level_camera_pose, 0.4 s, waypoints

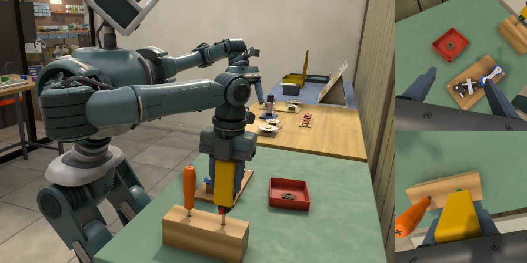R 69 343 668, 0 100 1, 93 1 -37, 42. L 174 258 1095, 21 77 -60, -94 -1 -34, 80. Base. Camera 516, 1 32 95, 100 -2 0
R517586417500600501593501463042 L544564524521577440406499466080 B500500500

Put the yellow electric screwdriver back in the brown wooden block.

R517588417500600501593500463032 L543564524522577439406500466080
